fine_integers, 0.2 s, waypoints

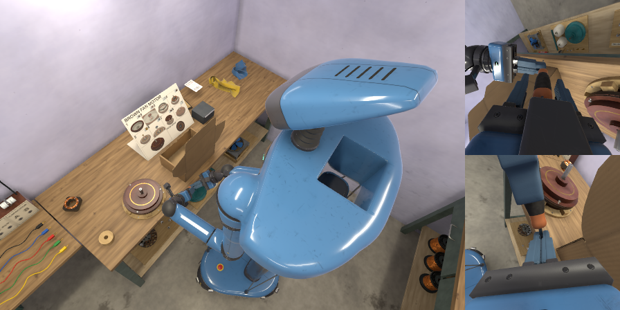R 428 24 88, 55 63 -55, 81 -26 52, 5. L 412 85 143, 21 -70 -68, 55 66 -51, 55. Base. Camera -8 502 1380, 25 -51 -83, -80 -58 11
42763,2398,8783,-19526,-18597,-14498,518,41229,8492,14266,6363,24727,-9462,5486,0,0,0

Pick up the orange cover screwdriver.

42744,2403,8808,-19517,-18586,-14510,0,41548,7511,13339,6347,24705,-9445,5486,4,5,0
